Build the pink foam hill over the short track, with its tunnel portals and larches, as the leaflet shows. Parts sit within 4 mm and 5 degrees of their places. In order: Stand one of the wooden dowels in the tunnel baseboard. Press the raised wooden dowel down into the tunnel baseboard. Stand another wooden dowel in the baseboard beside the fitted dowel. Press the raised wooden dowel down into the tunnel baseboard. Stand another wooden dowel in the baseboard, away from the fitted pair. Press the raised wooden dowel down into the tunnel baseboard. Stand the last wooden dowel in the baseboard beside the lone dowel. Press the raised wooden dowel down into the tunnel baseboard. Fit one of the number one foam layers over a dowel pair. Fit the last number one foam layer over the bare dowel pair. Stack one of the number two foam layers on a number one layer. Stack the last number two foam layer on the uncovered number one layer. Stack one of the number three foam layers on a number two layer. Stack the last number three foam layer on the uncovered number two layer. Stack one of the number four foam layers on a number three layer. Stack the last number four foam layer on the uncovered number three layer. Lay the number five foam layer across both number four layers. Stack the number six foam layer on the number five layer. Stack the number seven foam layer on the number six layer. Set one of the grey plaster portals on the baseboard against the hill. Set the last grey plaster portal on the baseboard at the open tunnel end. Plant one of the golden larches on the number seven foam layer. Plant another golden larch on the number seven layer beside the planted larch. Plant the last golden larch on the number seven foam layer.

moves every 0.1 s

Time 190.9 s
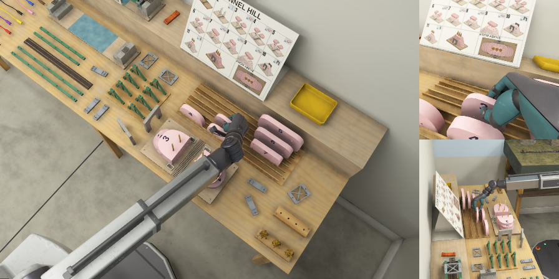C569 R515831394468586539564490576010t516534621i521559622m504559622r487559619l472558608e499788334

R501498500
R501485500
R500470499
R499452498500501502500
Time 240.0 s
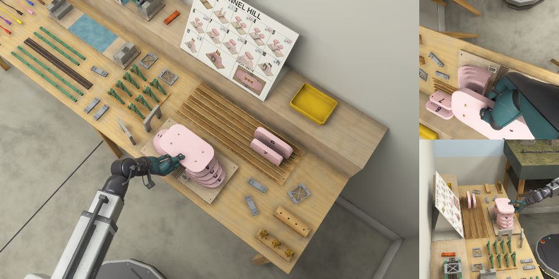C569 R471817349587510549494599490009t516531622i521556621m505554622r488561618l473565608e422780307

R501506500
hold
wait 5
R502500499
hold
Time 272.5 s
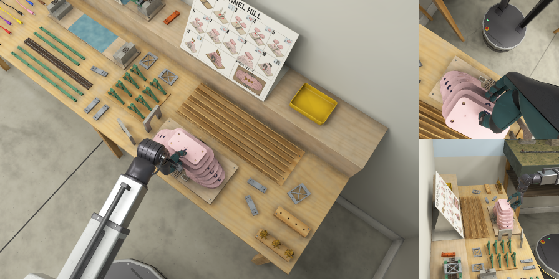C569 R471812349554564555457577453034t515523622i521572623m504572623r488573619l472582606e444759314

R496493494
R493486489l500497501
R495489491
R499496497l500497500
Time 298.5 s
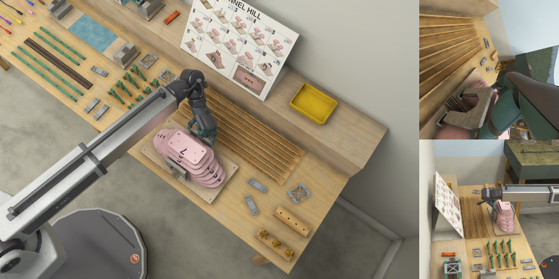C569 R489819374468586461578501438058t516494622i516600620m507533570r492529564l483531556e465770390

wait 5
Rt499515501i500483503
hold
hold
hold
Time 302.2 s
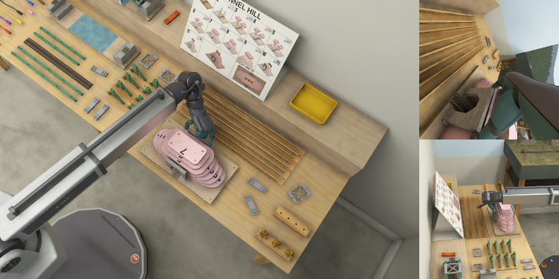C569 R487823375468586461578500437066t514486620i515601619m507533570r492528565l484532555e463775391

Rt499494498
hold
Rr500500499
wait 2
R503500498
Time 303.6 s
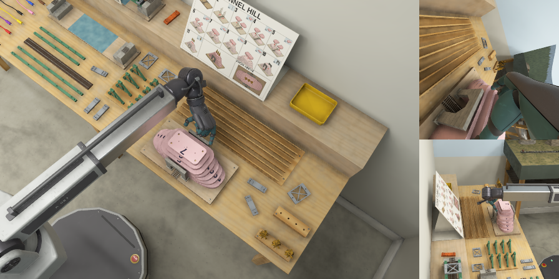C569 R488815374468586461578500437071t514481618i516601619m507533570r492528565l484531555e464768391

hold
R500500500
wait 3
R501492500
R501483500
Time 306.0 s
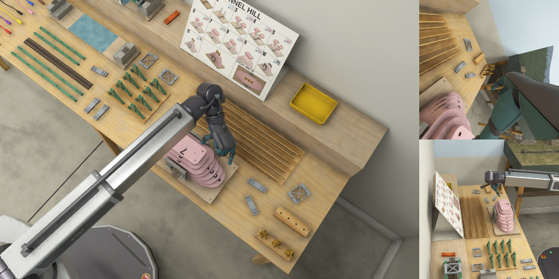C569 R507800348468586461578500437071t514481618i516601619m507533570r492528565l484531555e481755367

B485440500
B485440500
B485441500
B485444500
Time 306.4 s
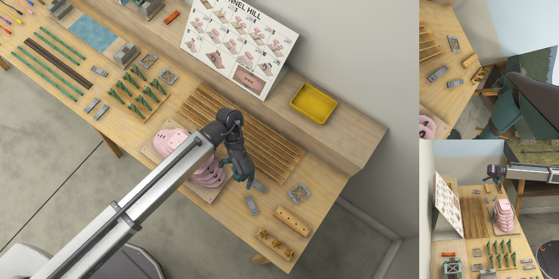C569 R522800326468586461578500437071t514481618i516601619m507533570r492528565l484531555e495755345

B487449500
B488455500
B490462499
B492470499
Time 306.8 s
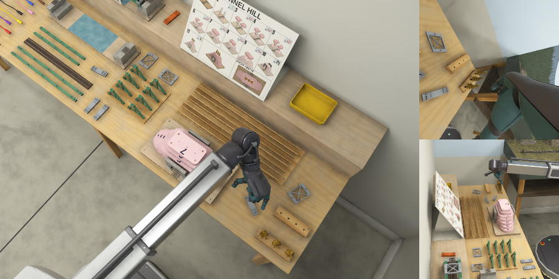C569 R533800310468586461577500437071t514481618i516601619m507533570r492528565l484531555e507755328

B495479500
B497489500
hold
hold
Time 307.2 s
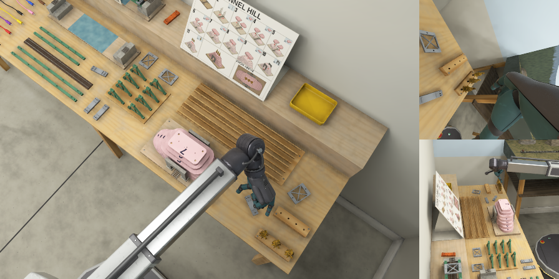C569 R535800307468586461577500437071t514481618i516601619m507533570r492528565l484531555e511755323

hold
hold
hold
Rm500500501
Rt500502501i502501500m499503511r500500501l500500501
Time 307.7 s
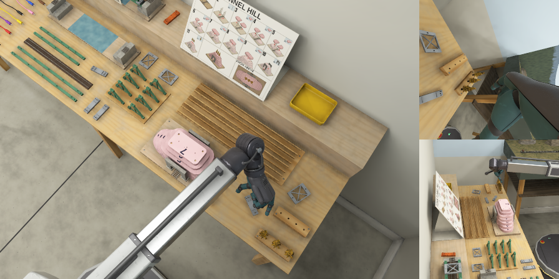C569 R535800307468586461577500437071t514481618i516601619m507533570r492528565l484531555e511755323

Rt501505502i505502500m498515536r500500503l500500502
Rt501507503i506503500m499546550r500501506l500500505
Rt501507503i506501500m500565540r499503511l499500508
Ri504501500m499556518l499500509
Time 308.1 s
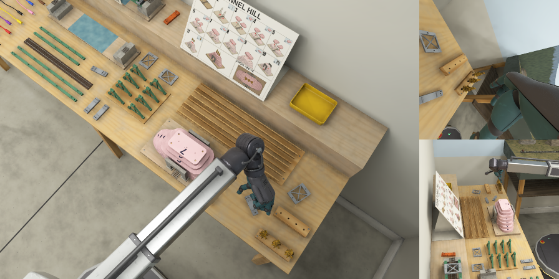C569 R535800307468586461577500437085t514488621i522603619m504572621r492529571l484531560e511755323

Rm502531502r499502507l498501507
Rm501513499l499501507
Rr500500501l499501505
R502502498501497501500t500505500i500497501m501495500
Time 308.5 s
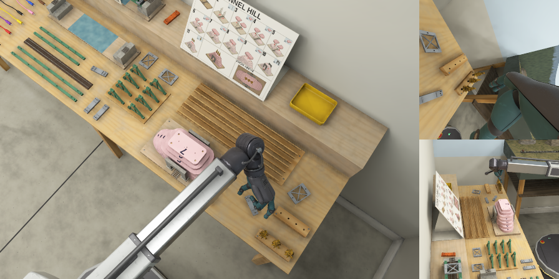C569 R535800307468586461577500437093t515490622i524604619m506604623r491531578l482532569e511755323

R504506495504491501500t500508500i500494502m500490500
R506514490508482502500t500511500i500491503m500489500
R508524484511474502500t500511500i500491502m500490500
R509532479512468501500t500511500i500491502m500490500
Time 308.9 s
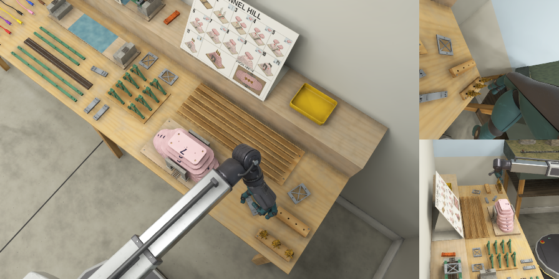C569 R537805304473589462588507453081t515499622i524597621m506594623r491531579l482532570e507758312

R510535477512466498500t500511500i500490501m500489500
R510535477512466495500t500510500i500490501m500489500
R510535477512467492500t500507500m500495500
R510532480509473492500t500505500i500494500m500496500
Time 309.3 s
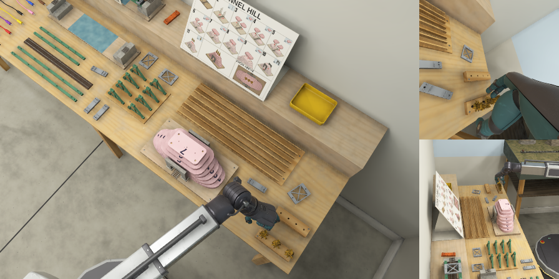C569 R543821294496596471600506508054t515513622i524584623m506580623r491531579l482532570e498769287

R510527484506484494500t500504500i500496500m500498500
R508518489503492496500t500499500i500496500
R505508495t500501500
Rt500498500i500499500m500499500
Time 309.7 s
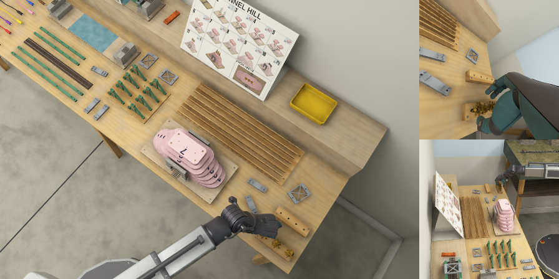C569 R546829289506597476597500524049t515515622i524579623m506579623r491531579l482532570e497776277

Rt500504499i500497500m500496499r500500498l501500499
Rt500499500i500499500m500499500r500500499l500500501
Rt500501500i500499500
Ri500501500m500502500
Rt500501500
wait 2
R501509496500500501500t500503500i500496500m500497500
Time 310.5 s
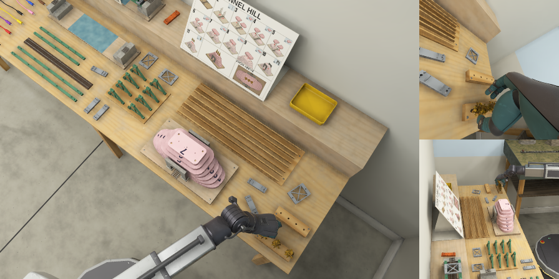C569 R546829289506597476597499523047t515517622i524578623m506578623r491531578l482532570e497776277

R502518492t500505500i500495500m500495500
R503521492500500501500i500495500
R502519494t500504500i500494500m500495500
R501512497t500503500i500494500m500496500
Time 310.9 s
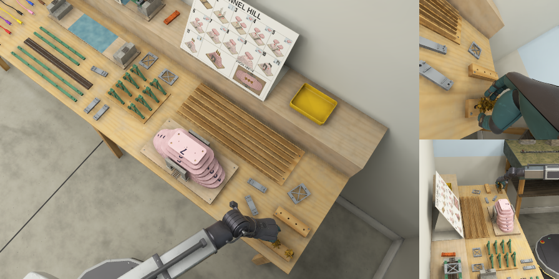C569 R547837286505597476597501524036t515521622i524572623m506573623r491531578l482532570e498783274

Rt500503500i500494500m500495500
Rt500504500i500494500m500496500
Rt500504500i500494500m500496500
Rt500504500i500494499m500496500
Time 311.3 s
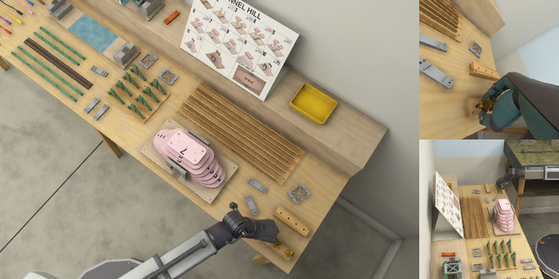C569 R547838286505597476597501524026t515525622i524564623m506567623r491531578l482532570e498784274

Rt500504500i500494499m500496500
Rt500499500i500499500m500496500
Ri500501500m500496500
Rm500496500
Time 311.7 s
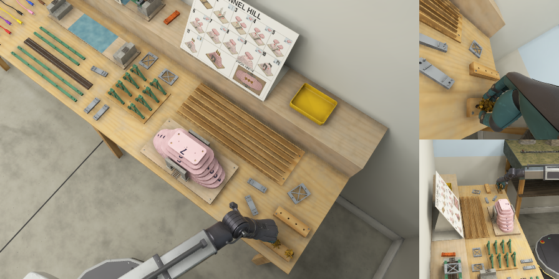C569 R547838286505597476597501524023t515525622i524563623m506563623r491531578l482532570e498784274

Rm500495500
Rt500501500m500495500
Rt500503500i499498500m501500500
Rt500507498i499495499m500499498r500499498l501500499
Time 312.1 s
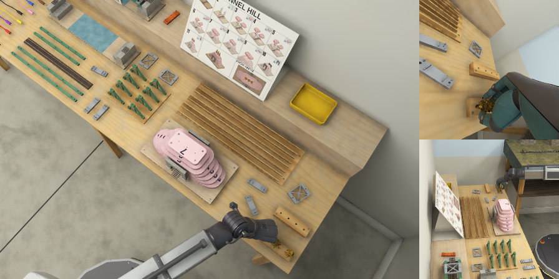C569 R547838286505597476597501524022t515525622i524563623m506559623r491531578l482532570e498784274

Rm500498498r500499496l501499497
Rt501508498m499496498l502499496
Rt501509498i499495499m500496499r500499496l502499496
Rr500499496l502500496
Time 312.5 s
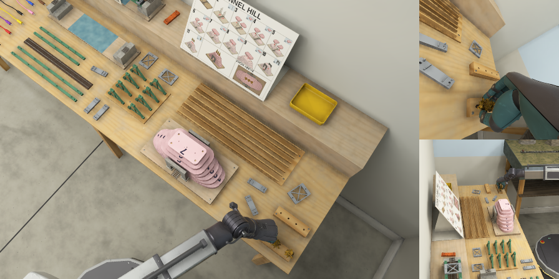C569 R547838286505597476597501524019t515527622i524563623m506559622r491530575l483531566e498784274

Rt501508498r500499496l501500496
Rr500499496l501500496
Rr500499496l501500496
Rr500499496
Rr500499496l500500498
Rr500499496l500500498
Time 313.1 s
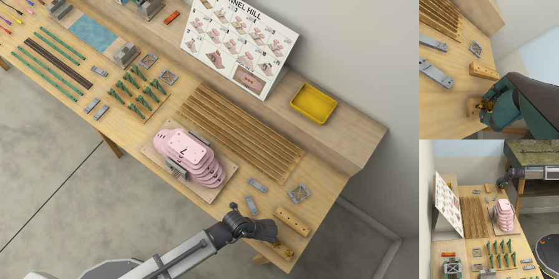C569 R547838286505597476597501524019t515527622i524563623m506559623r492528568l483531559e498784274

hold
R501499500
R501497500r500501498
R500495500
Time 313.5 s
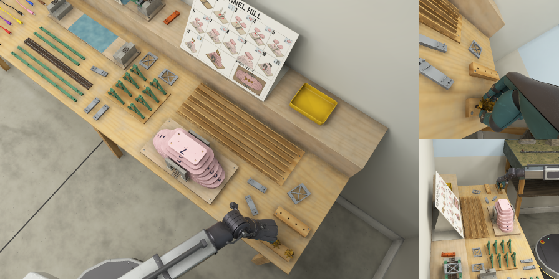C569 R547837286505597476597501524019t515527622i524562623m506559623r492528566l483531557e498783274

R500494500
R500492500r500501497
R501492500
R501495500
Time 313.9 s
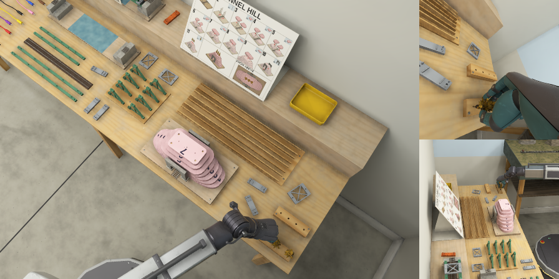C569 R547834286505597476597501524019t515527622i524562623m506559623r492529565l483531557e498781274

hold
hold
R494490505
R487479511500499500500
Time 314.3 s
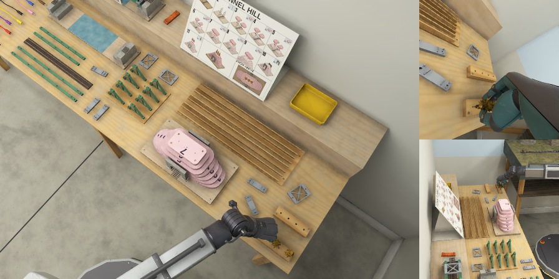C569 R545831287505597476597501524019t515527622i524562623m506559623r492529565l483531557e497779274

R479472519500497500500
R472471527500495500500
R465474536500491501500
R461477542500488501500t501510497i499494498m499496498
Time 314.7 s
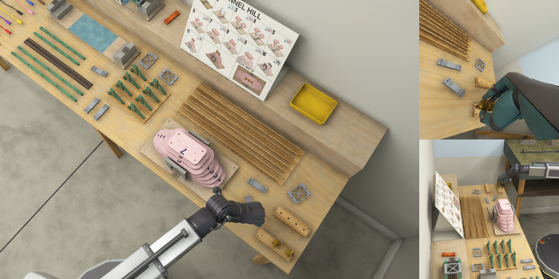C569 R532819300507597477594501533019t515527622i524562623m506559623r492529565l483531557e487769281

R460479544500486501500t501511497m499495498
R459479545500486501500t501512497i499493499r500500498
R459479545500486500500
R458479545501486500500m500495498l501500500
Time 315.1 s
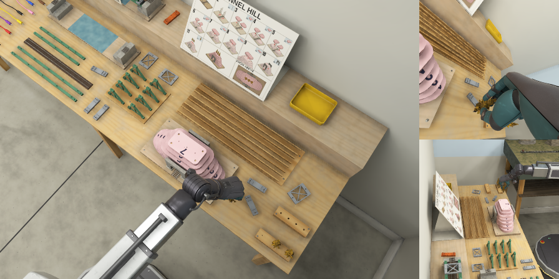C569 R514810319513597478586501552011t516532621i523559622m506557622r492529564l483531557e472761292

R458479545501485501500i499494498m500494498
R459479545500485501500t500507498i499494498m500494498
R459479545500485501500m500495499
R459479545501485501500t499507498i500496499m500497499
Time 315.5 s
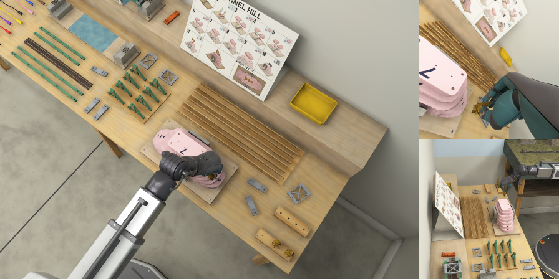C569 R496801338516597481572501569005t515534620i523556621m506553621r492529564l483531556e459753303

R461479543501486500500m500499500
R465482540501487500500
R475493529500491501500i499496499m500498500
R486503517500494501500t501507498i499494498m500496499
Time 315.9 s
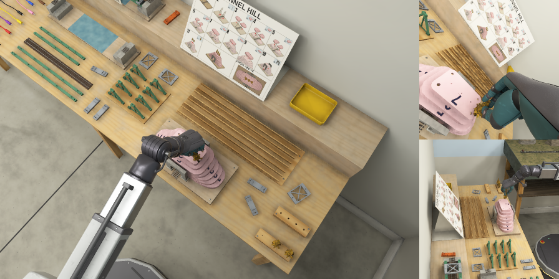C569 R482795352519597484560501580004t514536620i524556621m506553621r492529564l483531556e449748313

R495505507t501505499i499495498m500497499
Rt501504500i499496499m500498500l500500501
hold
hold
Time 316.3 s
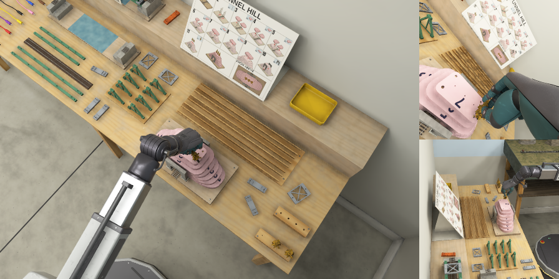C569 R481796353519597485559501581004t514535621i524556621m506552622r492529564l483531557e448749314

Rt501506498i499495498m500497499
hold
R502501500
hold
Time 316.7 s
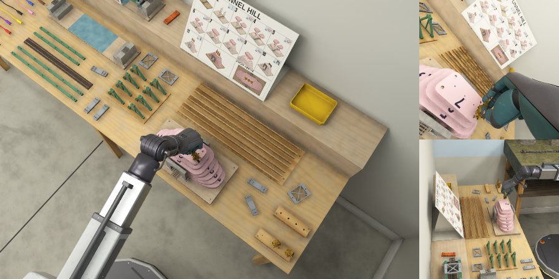C569 R481796353519597485559501581004t514535621i524556621m506552622r492529564l483531557e448749314

hold
hold
Rl501500503
hold
hold
Rl501500503
Rm500497499
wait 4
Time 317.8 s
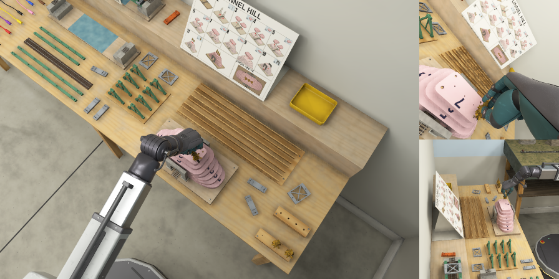C569 R482796353519597485559501581004t514535621i524555621m506552622r493529564l483530559e448749314

R503499498
R504496496
R504493496
R503492497
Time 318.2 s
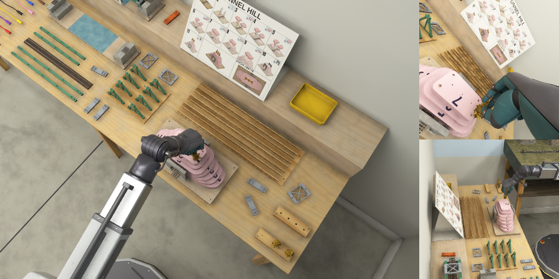C569 R482794352519597485559501581004t514535621i524555621m506552622r493529564l483530559e449747313

R502491498l500500503
R502490499
R502489500
R502490500
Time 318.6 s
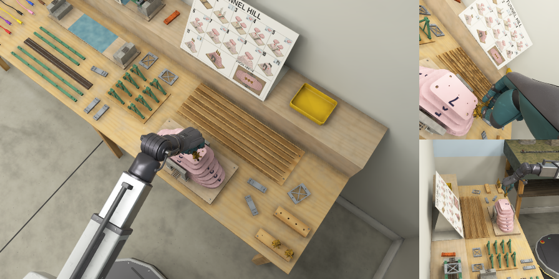C569 R483790352519597485559501581003t514535621i524555621m506552622r493529564l482530561e449744313

Rl501500502
R501498499
hold
R501500500
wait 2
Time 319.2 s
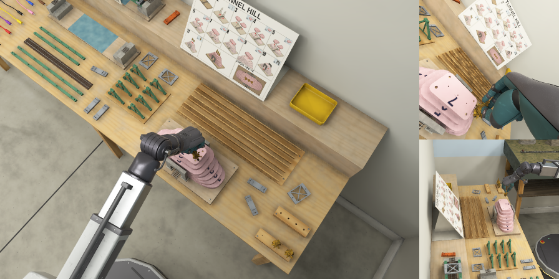C569 R483789352519597485559501581003t514535621i524555621m506552622r493529564l482530562e449743313

hold
R502499500503500502500
R503498500505500504500
R504497500508500507500
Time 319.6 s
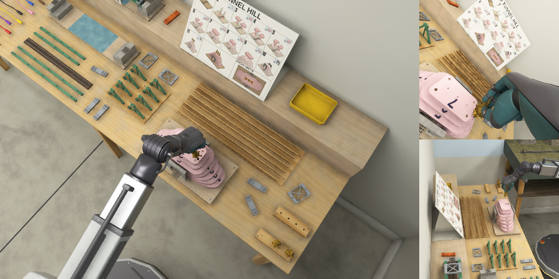C569 R483789352515598489559499581003t514535621i524555621m506552622r493529564l482530562e450742311

R504496501510500509500
R505496500511500509500
R505497500512500509500
R505498500512500510500
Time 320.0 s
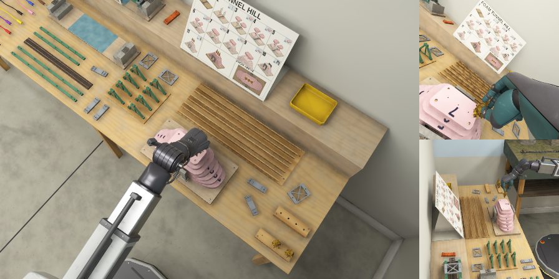C569 R484787353501600506560494580003t514535621i524555621m506552622r493529564l482530562e456742305

R504499501510500509500
R504499501509500507500
R504500500507500506500
R503502500505500505500
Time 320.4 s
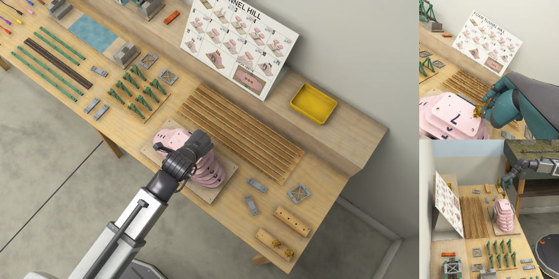C569 R485787353491598518560491579003t514535621i524555621m506552622r493529564l482530562e461744301

R502504500
R501504500501500501500
R501503500
hold
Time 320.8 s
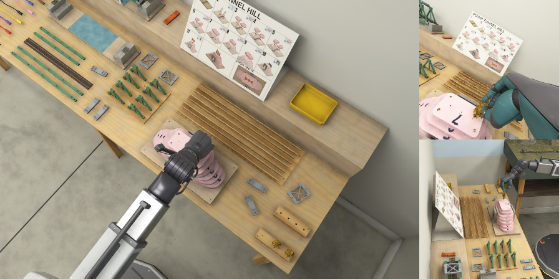C569 R485788354489598519561491579003t514535621i524555621m506552622r493529564l482530562e462746300

hold
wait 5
R501503500
R501505500
R502505500
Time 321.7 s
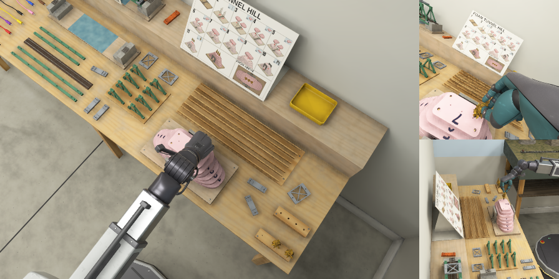C569 R485789354490598519561491579003t514535621i524555621m506552622r493529564l482530562e462747300

R502504500
R501503500
R501503500
R501503500
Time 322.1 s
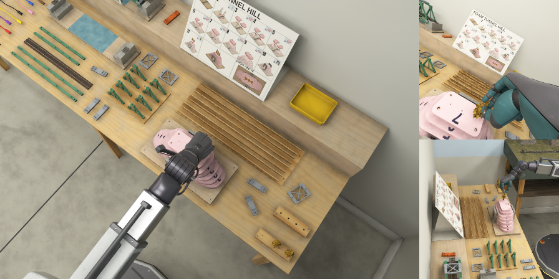C569 R485791354490598519560491579003t514535621i524555621m506552622r493529564l482530562e463748300

R501502500
R501502500
R501502500
R501502500
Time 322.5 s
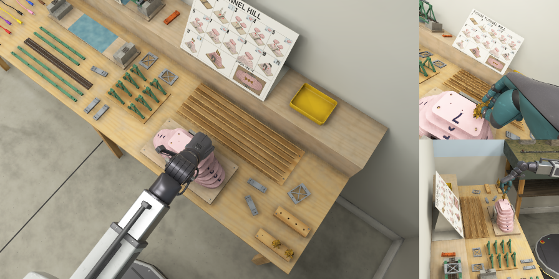C569 R485792354489598519560491579003t514535621i524555621m506552622r493529564l482530562e463748300

R501502500
hold
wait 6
R501501500
R501503500
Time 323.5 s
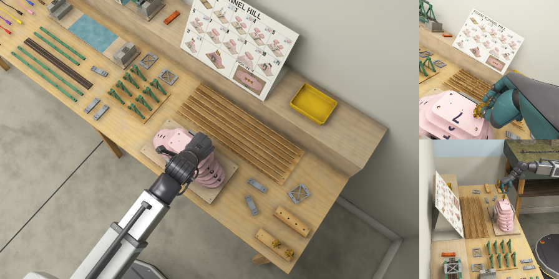C569 R485792354489598519561491579003t514535621i524555621m506552622r493529564l482530562e463749300

R501504500
R501504500
R501503500
R501502499
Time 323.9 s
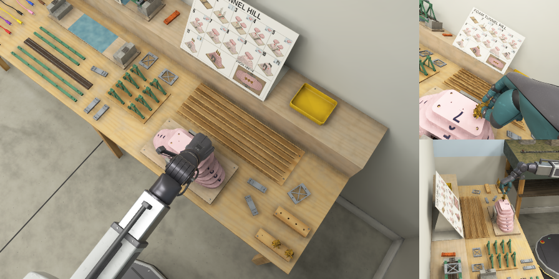C569 R485794354490598519560491579003t514535621i524555621m506552622r493529564l482530562e463750300

hold
R501501500
hold
hold
